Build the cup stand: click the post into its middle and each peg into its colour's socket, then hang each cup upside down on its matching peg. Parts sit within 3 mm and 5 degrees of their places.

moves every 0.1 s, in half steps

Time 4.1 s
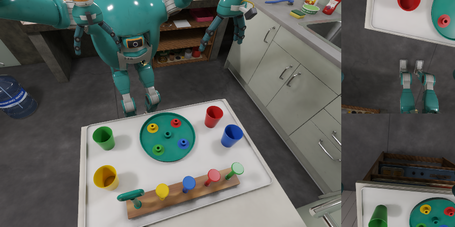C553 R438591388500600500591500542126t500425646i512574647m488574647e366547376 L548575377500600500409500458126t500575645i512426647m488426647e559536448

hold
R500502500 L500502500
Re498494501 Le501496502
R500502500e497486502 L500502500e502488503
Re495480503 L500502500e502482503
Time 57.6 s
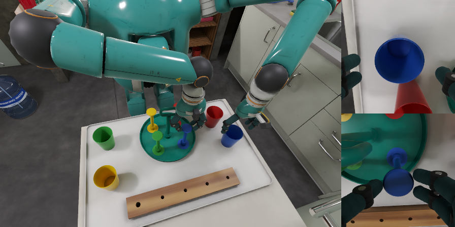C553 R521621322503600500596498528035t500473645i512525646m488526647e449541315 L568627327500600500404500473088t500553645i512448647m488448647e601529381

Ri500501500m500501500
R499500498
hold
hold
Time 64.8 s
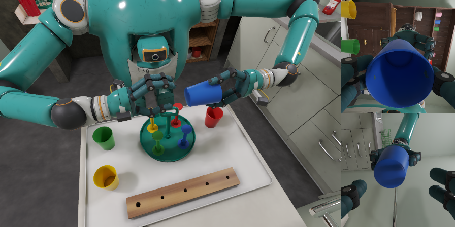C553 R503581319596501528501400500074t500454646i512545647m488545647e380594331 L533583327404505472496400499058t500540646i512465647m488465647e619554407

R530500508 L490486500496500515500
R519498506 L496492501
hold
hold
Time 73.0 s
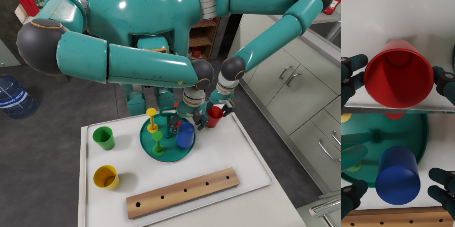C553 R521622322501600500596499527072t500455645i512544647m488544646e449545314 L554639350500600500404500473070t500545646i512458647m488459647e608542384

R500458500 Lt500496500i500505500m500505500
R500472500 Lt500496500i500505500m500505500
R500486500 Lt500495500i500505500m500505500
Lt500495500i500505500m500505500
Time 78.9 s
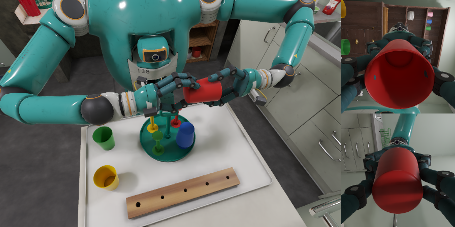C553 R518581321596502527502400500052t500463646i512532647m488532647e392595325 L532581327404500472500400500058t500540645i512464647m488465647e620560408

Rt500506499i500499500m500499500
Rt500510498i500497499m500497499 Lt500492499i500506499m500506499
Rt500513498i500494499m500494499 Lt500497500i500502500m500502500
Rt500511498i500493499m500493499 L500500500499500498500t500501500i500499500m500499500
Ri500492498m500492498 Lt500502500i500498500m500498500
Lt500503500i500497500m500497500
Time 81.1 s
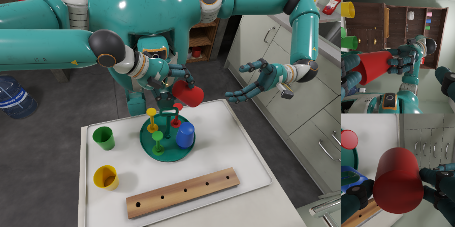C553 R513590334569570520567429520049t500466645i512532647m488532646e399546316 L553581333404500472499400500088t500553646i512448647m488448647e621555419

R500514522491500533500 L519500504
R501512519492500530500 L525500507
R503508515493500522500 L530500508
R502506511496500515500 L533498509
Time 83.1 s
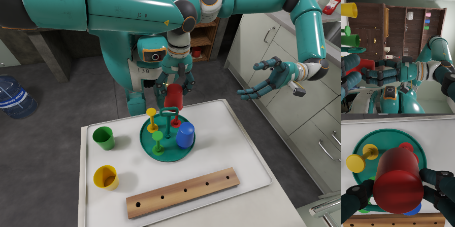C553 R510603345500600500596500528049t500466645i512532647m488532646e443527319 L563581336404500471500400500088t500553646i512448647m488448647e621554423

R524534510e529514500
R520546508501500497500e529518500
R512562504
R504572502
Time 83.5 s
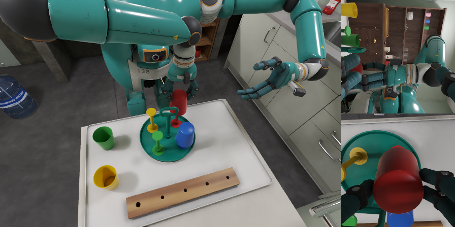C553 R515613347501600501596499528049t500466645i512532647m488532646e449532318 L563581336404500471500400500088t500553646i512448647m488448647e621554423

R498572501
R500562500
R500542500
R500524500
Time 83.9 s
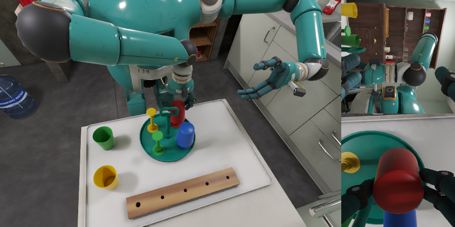C553 R515626347501600501596499528049t500466645i512532647m488532646e452540316 L563581336404500471500400500088t500553646i512448647m488448647e621554423

R500510500
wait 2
R500502500t500505499i500496499m500496499
R500500500t500499500i500499500m500499500
Rt500499500i500502500m500502500
Rt500498500i500503500m500503500
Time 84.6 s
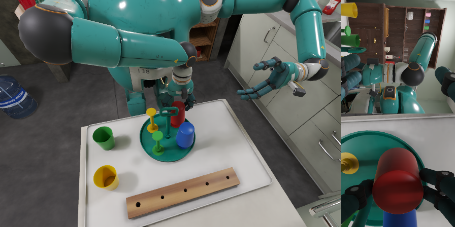C553 R515627347501600501596499528052t500464645i512533647m488533646e452541316 L563581336404500471500400500088t500553646i512448647m488448647e621554423

Rt500497500i500504500m500504500
R502496499t500492500i500509500m500509500
R502480499t500484500i500516500m500516500
R500462500t500485500i500516500m500516500e495472506
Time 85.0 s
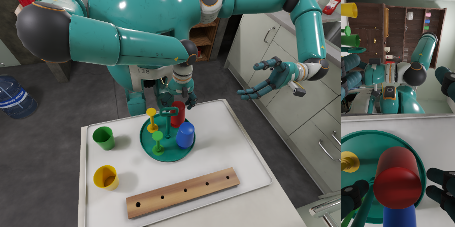C553 R515624347501600501596498528074t500453645i512544647m488544647e452540316 L563581336404500471500400500088t500553646i512448647m488448647e621554423

R496452501t500490500
R492452498
R479468495
R465484488
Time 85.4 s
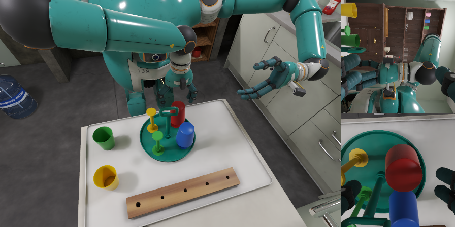C553 R512616346501600501596498528088t500447645i512552647m488552647e448533317 L563581336404500471500400500088t500553646i512448647m488448647e621554423

R441496478
R419502471e416492490
R405504468
R402506468
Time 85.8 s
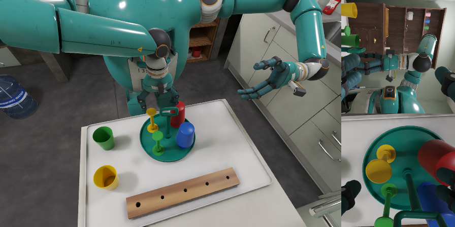C553 R493616339502600501596498528088t500447645i512552647m488552647e430532315 L563581336404500471500400500088t500553646i512448647m488448647e621554423

R411510469
R424506474
R443504481
R458504485e456498511
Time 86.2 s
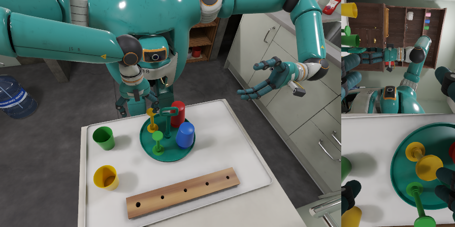C553 R478617334501600501596498528088t500447645i512552647m488552647e411534316 L563581336404500471500400500088t500553646i512448647m488448647e621554423

R450510481e450496515
R434514475e431506520
R419520466
R411524462
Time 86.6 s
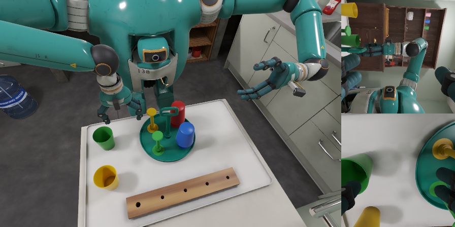C553 R462621328501600501596499528088t500447645i512552647m488552647e396535320 L563581336404500471500400500088t500553646i512448647m488448647e621554423

R411526459
R421528462498500501500
R441524470
R462516480
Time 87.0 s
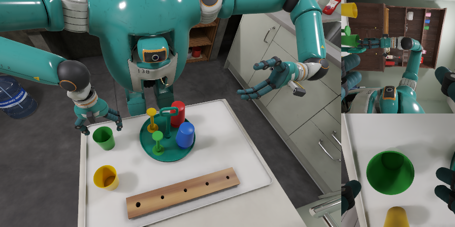C553 R447627320501600500596499528088t500447645i512552647m488552647e379539329 L563581336404500471500400500088t500553646i512448647m488448647e621554423

R483508490
hold
hold
hold
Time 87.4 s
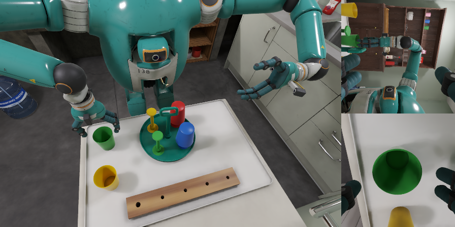C553 R446627319500600500596500528088t500447645i512552647m488552647e378540330 L563581336404500471500400500088t500553646i512448647m488448647e621554423

R499510503t500508500i500496500m500496500
R499524506i500495500m500495500e505504494
R499540506i500495500m500495500e509510489
R499546503t500502500i500495500m500495500
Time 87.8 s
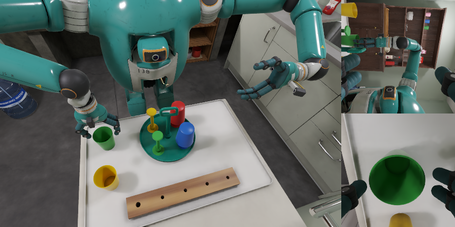C553 R445634320500600500596500528076t500454645i512548647m488548646e379541328 L563581336404500471500400500088t500553646i512448647m488448647e621554423

R501540502i500495500m500495500
R500526500i500495500m500495500
R500512500t500501500i500495500m500495500
Rt500503500i500495500m500495500
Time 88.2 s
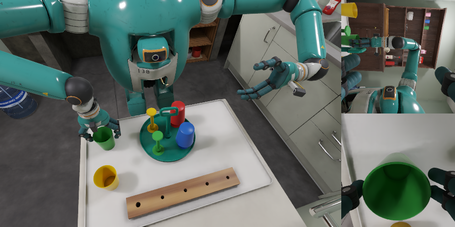C553 R445639321500600500596500528071t500454645i512542647m488542646e380544326 L563581336404500471500400500088t500553646i512448647m488448647e621554423

Ri500495500m500495500
Rt500505500i500495500m500495500
Rt500505500i500495500m500495500
Rt500505500i500495500m500495500
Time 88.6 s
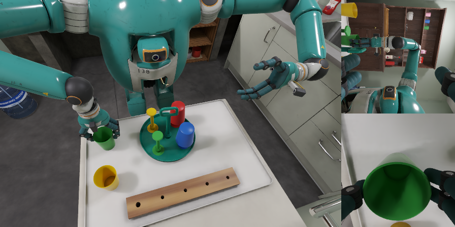C553 R445639321500600500596500528061t500459646i512536647m488537647e380544326 L563581336404500471500400500088t500553646i512448647m488448647e621554423

Rt500499500i500495500m500500501
Rt500502500i500499500m500499500
R500498500t500506499i500497499m500496499 L497500499t500493500i500504500m500503500
R500482500t500511499i500495499m500493499 L491500497m500504500
R502464499501500497500t500512499i500493499m500492499 L482500495i500504500m500504500
R508448497503500491500i500492499m500492499 L471500493t500498500i500504500m500504500e498494487
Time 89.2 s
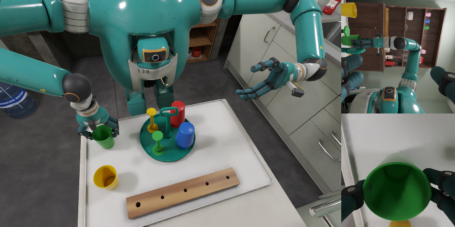C553 R446635320501600500596499528059t500460645i512536646m488537647e379542328 L561581335404500471500400500079t500547646i512451647m488451647e621554422

R515438497506500481500m500491499 L459500489m500504500e499498484
R521442495508500473500 L448500485t500503500i500500499m500499500
R524456493510500469500 L443504484t500499500i500503500m500503500
R528460491511500466500 L443498484t500499500i500501500m500501500
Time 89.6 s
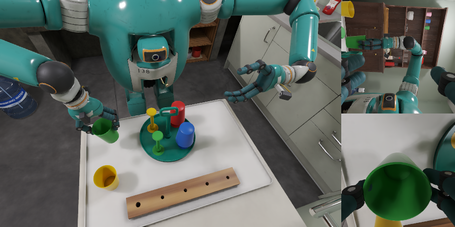C553 R450622320519598506594480528059t500460646i512535646m488536647e372539335 L550581332404500471500400500078t500548646i512453646m488453647e621555418

R529462492511500466500 L449498486t500498500i500503500m500503500
R527462494509502464500 L462500490i500501500m500501500
R527464494509502464500 L473500492i500499500
R526464492509500467500 L478500493500502500500i500499500
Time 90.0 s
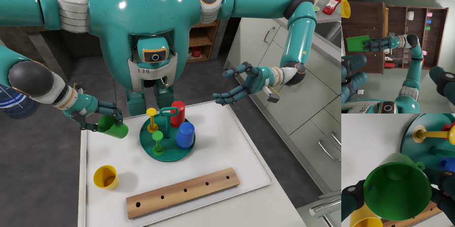C553 R457614318544589513585454524059t500460646i512535646m488536647e367540341 L541581330404500471500400500074t500546646i512455646m488455647e620558414

R526464492509500467500 L479500495
R526468492509500467500 L475500493
R523472494508500470500 L464500491
R517478496507500478500 L452500487
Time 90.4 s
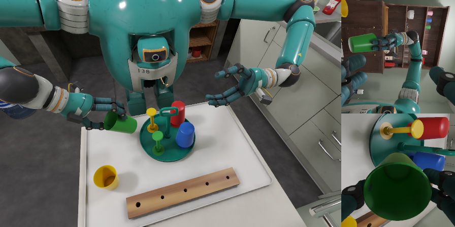C553 R463606317564575518572433521059t500460646i512535646m488536647e364542343 L535581328404500472500400500074t500546646i512454646m488455647e620560410

R512484497504500485500 L444500485e492508464
R514484495504500485500 L440500483
R515482497505500482500e500498500 L440500483
R519476496507500475500 L441500485
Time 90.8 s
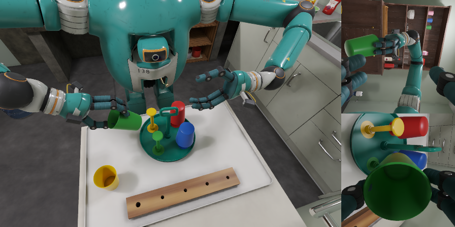C553 R466602316573565521563424518059t500460646i512535646m488536647e364542343 L522581324404500473500400500074t500546646i512454646m488455647e618562401

R525468495508500470500 L447502486
R525470495510500469500 L457502486
R526468492508500470500e494538495 L463498489
R525472495507500471500e491562494 L474500494
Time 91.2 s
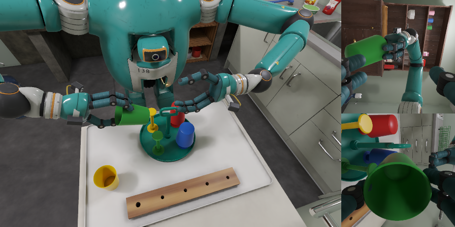C553 R472595315585546525544411513059t500460646i512535646m488536647e364547341 L512581321404500473500400500074t500546646i512454646m488455647e615565394

R522476497508500473500e491576494 L483502497
R519476496509500474500e493578497 L489502498
R523468494508502470500e498580497 L493498497
R527464494509502467500e507588495
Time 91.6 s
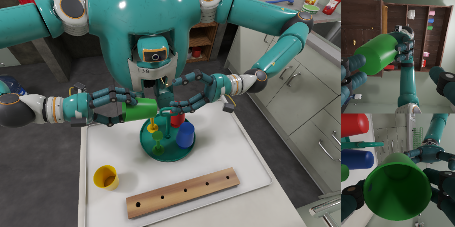C553 R478588314593525527524403507059t500460646i512535646m488536647e363564340 L509580320404500472500400501074t500546646i512454646m488455647e614566392

R528472495509500467500e514594493
R524466493506500469500e518580495
R519478496506500477500e517562496
R513484498504500485500e513540498
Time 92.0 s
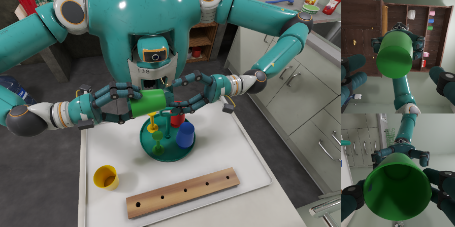C553 R483582313596503527503400501059t500460646i512535646m488536647e366581339 L509581320404500472500400500074t500546646i512454646m488455647e614567392

R506490498503500493500e507520500
Re503508501
hold
hold
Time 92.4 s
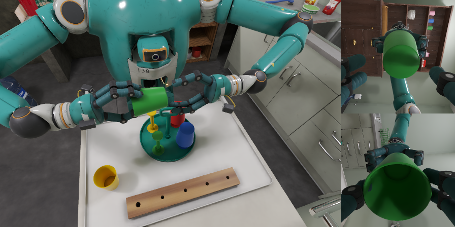C553 R484581313596500527500400499059t500460646i512535646m488536647e367584339 L509581320404500472500400500074t500546646i512454646m488455647e614566392

L491496497t500497500i500504500m500503500
L477494494499500498500t500496500i500505500m500505500
L464496491t500496500i500505500
L458498488t500495500i500505500m500505500
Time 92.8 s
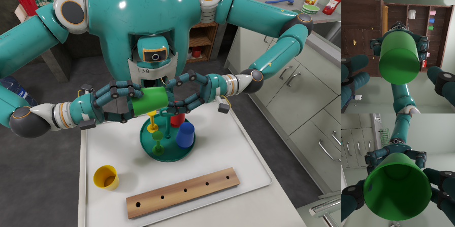C553 R484581313596500527500400499059t500460646i512535646m488536647e367584339 L505580319404500472499400500068t500543646i512458646m488458647e612567388

L464500491t500495500i500505500m500505500
L477500494t500495500i500505500m500505500
L489498495t500495500i500505500m500505500
L496498498t500495500i500505500m500505500
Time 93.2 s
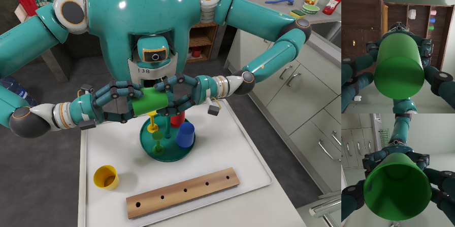C553 R484581313596500527500400499059t500460646i512535646m488536647e367584339 L499580317404500472499400500057t500537646i512464647m488463647e610568384

L500500500t500495500i500505500m500505500
Lt500499500i500505500m500505500
Li500505500m500501500
Lt500499500i500501500
Rt500508499i500494499m500494499 Lt500494499i500502500m500503499
Rt500503500i500498500m500498500 Lt500490498i500504499m500506499
Rt500499500i500501500m500501500 Lt500488497i500507498m500508498
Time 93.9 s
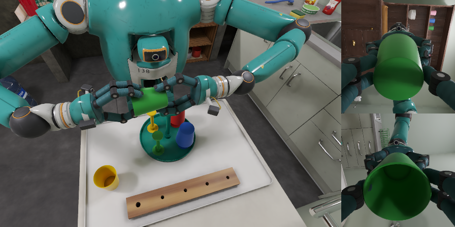C553 R484581313596500527500400499059t500460646i512535646m488536647e367584339 L499580317404500472499400500050t500535646i512468647m488467647e610568384

R500500500502500499500t500498500i500502500m500502500
Rt500497500i500504500m500503500 Lt500489498i500508499m500509499
Rt500496500i500505500m500505500
R497500499t500488500i500513500m500513500e499508503 L503500501502500499500m500509499
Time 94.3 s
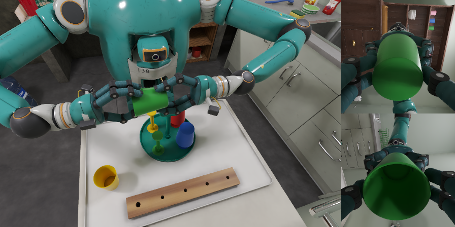C553 R484581313596500527500400499066t500456646i512539647m488539647e367584339 L499580317404500472499400500049t500534645i512468647m488467647e610568384

R482500495i500514500m500513500e495514511 L512502504502500496500m500509498
R464502491t500493500i500511500e489516520 L522504507503500493500
R450502484497500502500e485516525 L519506506505500482500
R443506481497500507500e485516525 L509510503508500473500
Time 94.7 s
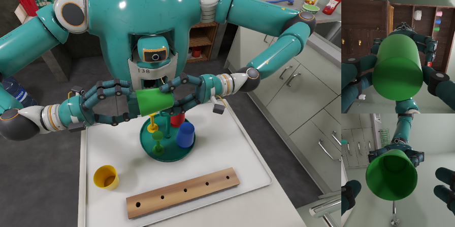C553 R477581310596501527501400500088t500447646i512552647m488551647e365587343 L503581318404508472492400498049t500534645i512468647m488467647e611562386

R454516478496500515500e490502514 L503512501509500467500
R468526478493500525500e496490501 L499516498509500464500
R481530479490500531500e500482490 L497514499509500464500
R488536479491500536500e503476483 L496516501511500466500
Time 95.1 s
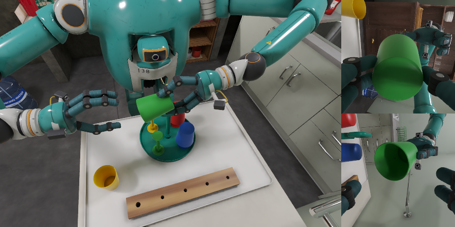C553 R469586306595518527518402505088t500447646i512552647m488552647e364586344 L503585319410534474467406490049t500534645i512468647m488467647e607541383

R490534478489500537500 L496512498509500464500
R491534480489500537500 L496514498510500462500e438396484
R489534481489500537500 L494514499511500463500e428400484
R489534481491500536500 L496512498509500467500e427416485
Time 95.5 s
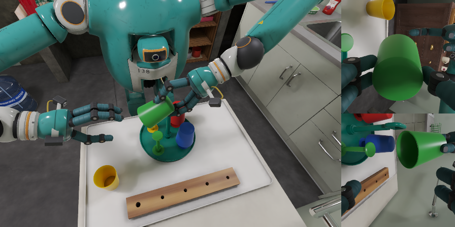C553 R466594301586546524544411512088t500447646i512552647m488552647e365578339 L502589318422559478443419483049t500534645i512468647m488467647e594520379

R491536480491500536500 L497512499506500474500
R492532481489500534500 L497508499505500479500
R493526486492500527500 L497506499506500484500
R495520489495500521500 L497506499504500485500
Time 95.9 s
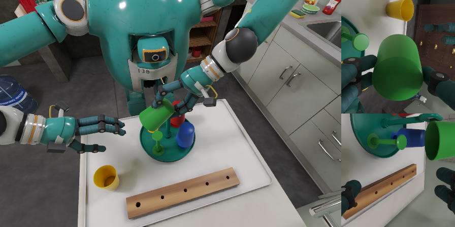C553 R464602297572566521564425518088t500447646i512552647m488552647e368573335 L502591318433572481431431479049t500534645i512468647m488467647e583510377

R496516491494500516500 L496510501505500479500
R496516491494500516500 L494512499507500471500
R495522489493500522500 L493514497508500465500
R493530486493500529500 L493516497509500464500
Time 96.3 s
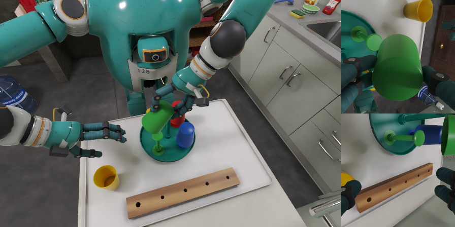C553 R462607294562577517574436521088t500447646i512552647m488552647e371571332 L502594318449585485418447476049t500534645i512468647m488467647e568501375

R492534481491500533500 L494516499511500463500e417476489
R491536480491500536500 L496516498509500464500e427490485
R491536480489500537500 L496518498509500464500e434496485
R494536480488500535500 L494518499509500464500e435506479
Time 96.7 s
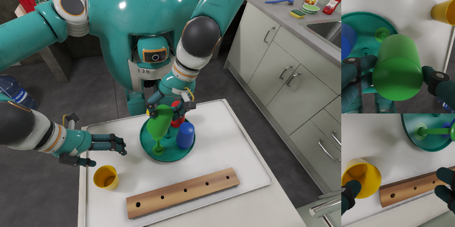C553 R460615290539591511588459525088t500447646i512552647m488552647e377569326 L501598318475596493407474473049t500534645i512468647m488467647e551498372

R492538481489500537500 L493518500509500467500e436512478
R491538480489500537500 L494516499508500470500e447512483
R494534480489500534500 L496510498506500477500e460514484
R493532483492500530500 L497508499504500485500e475514485
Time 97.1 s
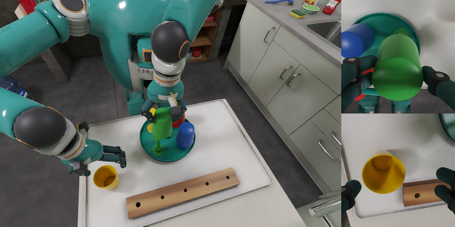C553 R457623285513599504595486527088t500447646i512552647m488552647e386569321 L501602318497600499404497472049t500534645i512468647m488467647e539500368

R494526487494500523500 L498506501503500493500
R496514491494500516500 L500500500
hold
L501500502500500500500
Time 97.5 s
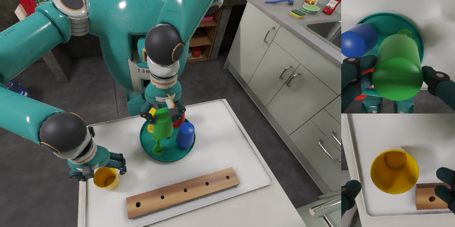C553 R456627283501600500596499527088t500447646i512552647m488552647e391570318 L501602318500600500404500472049t500534645i512468647m488467647e538501367

hold
hold
R500502500 L489510495e496510491
L480522489499500498500e494524477
